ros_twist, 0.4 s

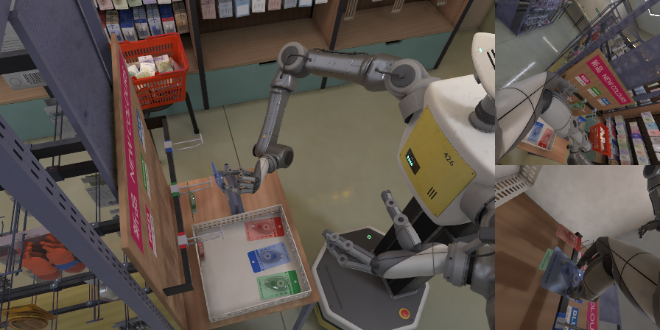R 636 -186 288, 96 -9 25, 4 98 21, 25, tips 14 21 134, 16 78 135, 7 48 68, -11 47 60. L 457 182 673, 22 -96 -18, -88 -28 38, 104, tips 9 10 133, 25 -112 135, 6 -113 135, -11 -113 131. Camera 712 420 1252, -13 -55 -82, -97 24 0

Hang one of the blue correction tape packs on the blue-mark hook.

right_twist: {linear: {x: 0.001, y: -0.107, z: 0.081}, angular: {x: -0.02, y: -0.51, z: 0.04}}
right_gripper: {position: 0.010}
right_thumb: {thumb_x: 0.000, thumb_y: 0.000, thumb_z: 0.000}
right_index: {index_x: 0.000, index_y: 0.000, index_z: 0.000}
right_middle: {middle_x: 0.000, middle_y: 0.000, middle_z: 0.000}
right_ring: {ring_x: 0.000, ring_y: 0.000, ring_z: 0.000}
left_twist: {linear: {x: 0.000, y: -0.001, z: 0.000}, angular: {x: 0.00, y: 0.00, z: 0.00}}
left_gripper: {position: 0.104}
left_thumb: {thumb_x: 0.000, thumb_y: 0.000, thumb_z: 0.000}
left_index: {index_x: 0.000, index_y: 0.000, index_z: 0.000}
left_middle: {middle_x: 0.000, middle_y: 0.000, middle_z: 0.000}
left_ring: {ring_x: 0.000, ring_y: 0.000, ring_z: 0.000}
